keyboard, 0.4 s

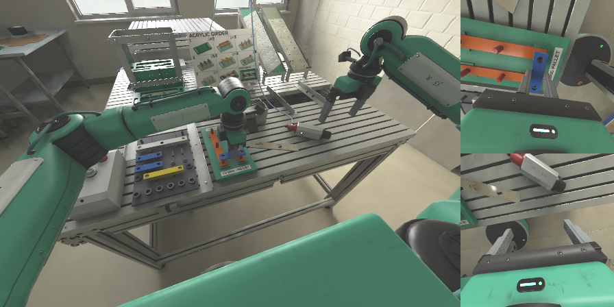R 349 298 443, 0 100 0, 95 -1 30, 110. L 7 407 379, 0 100 0, 30 0 -95, 25. Camera 479, 0 74 68, 100 0 0

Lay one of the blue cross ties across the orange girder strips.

L> f9 x23
